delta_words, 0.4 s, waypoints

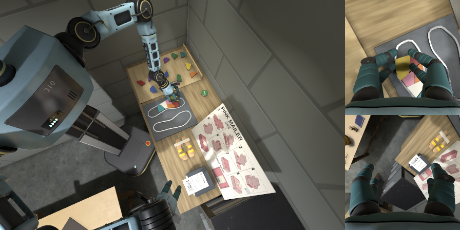R -54 618 -86, 0 100 0, 45 0 89, 112, tips 19 -66 131, 19 66 131, -19 66 131, -19 -66 131. L -22 922 484, 47 87 -15, -6 -14 -99, 19, tips 19 18 130, 19 -17 130, -19 -23 131, -19 23 131. Base. Camera 975, -5 93 36, 100 5 0

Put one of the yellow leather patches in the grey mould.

R right 0 tipaway 0 L left 4 down 8 near 1 tipnear 4 tipleft 1 open 1t500500500i500499500m500508498r500493498 B500500500
